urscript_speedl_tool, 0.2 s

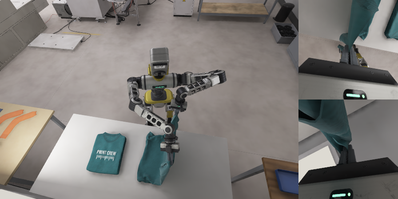R 72 994 236, 0 59 -80, 95 -26 -19, 3. L 143 994 583, -12 98 -19, -98 -8 20, 3. Base. Camera 1391, -5 81 59, 100 6 0

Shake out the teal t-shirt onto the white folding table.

speedl(in_tool([0.001, -0.003, 0.001, 0.00, 0.00, 0.00]), a=5) # right
rq_move(253) # right
speedl(in_tool([0.000, 0.002, -0.003, 0.00, 0.00, 0.00]), a=5) # left
rq_move(255) # left
set_base([0.000, 0.000, 0.00])
